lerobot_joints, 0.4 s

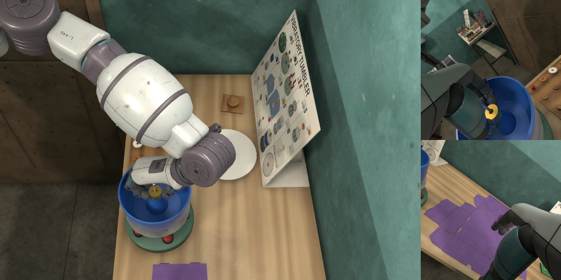R joints 54 42 -37 137 30 -104 55, 563 -149 207, 0 -1 -100, 100 0 0, 119, tips 21 -14 152, 30 130 154, 6 130 154. L joints 115 31 -110 77 117 -107 -151, 696 210 180, -4 0 -100, 97 -25 -4, 26, tips 23 -34 153, 34 -81 155, 10 -79 154. Torso joints 495. Base. Camera 756 -258 1098, 7 55 -83, 100 -8 3
{"right_j1.pos": 54.2, "right_j2.pos": 41.7, "right_j3.pos": -36.9, "right_j4.pos": 137.4, "right_j5.pos": 30.2, "right_j6.pos": -104.5, "right_j7.pos": 54.7, "right_grip.pos": 100, "right_thumb_x.pos": 21.4, "right_thumb_y.pos": -13.6, "right_thumb_z.pos": 151.9, "right_index_x.pos": 29.9, "right_index_y.pos": 129.6, "right_index_z.pos": 153.6, "right_middle_x.pos": 5.8, "right_middle_y.pos": 130.3, "right_middle_z.pos": 154.5, "left_j1.pos": 115.0, "left_j2.pos": 31.0, "left_j3.pos": -110.3, "left_j4.pos": 76.6, "left_j5.pos": 117.4, "left_j6.pos": -107.4, "left_j7.pos": -150.8, "left_grip.pos": 22, "left_thumb_x.pos": 22.6, "left_thumb_y.pos": -33.5, "left_thumb_z.pos": 152.8, "left_index_x.pos": 34.2, "left_index_y.pos": -80.9, "left_index_z.pos": 154.6, "left_middle_x.pos": 9.6, "left_middle_y.pos": -78.9, "left_middle_z.pos": 154.3, "t1.pos": 495.2, "forward.pos": 0.0, "left.pos": 0.0, "turn_left.pos": 0.0}

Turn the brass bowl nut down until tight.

{"right_j1.pos": 54.2, "right_j2.pos": 41.6, "right_j3.pos": -36.9, "right_j4.pos": 137.4, "right_j5.pos": 30.2, "right_j6.pos": -104.5, "right_j7.pos": 54.7, "right_grip.pos": 100, "right_thumb_x.pos": 21.2, "right_thumb_y.pos": -13.5, "right_thumb_z.pos": 151.9, "right_index_x.pos": 30.0, "right_index_y.pos": 129.5, "right_index_z.pos": 153.6, "right_middle_x.pos": 5.7, "right_middle_y.pos": 130.2, "right_middle_z.pos": 154.5, "left_j1.pos": 115.0, "left_j2.pos": 31.0, "left_j3.pos": -110.3, "left_j4.pos": 76.6, "left_j5.pos": 117.3, "left_j6.pos": -107.5, "left_j7.pos": -150.8, "left_grip.pos": 33, "left_thumb_x.pos": 21.6, "left_thumb_y.pos": -28.0, "left_thumb_z.pos": 152.9, "left_index_x.pos": 34.2, "left_index_y.pos": -87.1, "left_index_z.pos": 154.6, "left_middle_x.pos": 9.6, "left_middle_y.pos": -88.1, "left_middle_z.pos": 154.3, "t1.pos": 495.2, "forward.pos": 0.0, "left.pos": 0.2, "turn_left.pos": 0.0}
